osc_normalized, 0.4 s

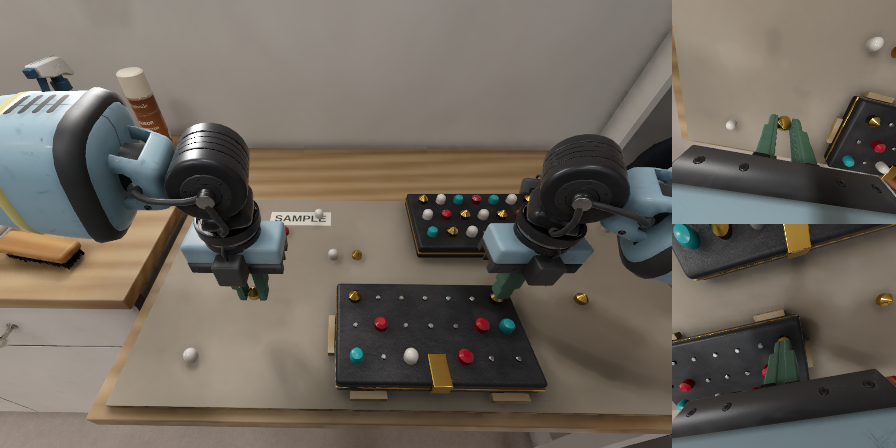R 436 -251 75, 0 0 -100, 0 -100 0, 0. L 422 119 93, 0 0 -100, -2 -100 0, 18. Base. Head 0 46. Camera 183 1 477, 70 0 -72, 0 -100 0

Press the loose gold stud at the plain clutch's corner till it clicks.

[0.002, -0.003, -0.015, 0.000, 0.000, 0.000, 1.00, -0.001, -0.005, 0.000, 0.000, 0.000, 0.000, 1.00, 0.000, 0.000, 0.000, 0.000, 0.000]
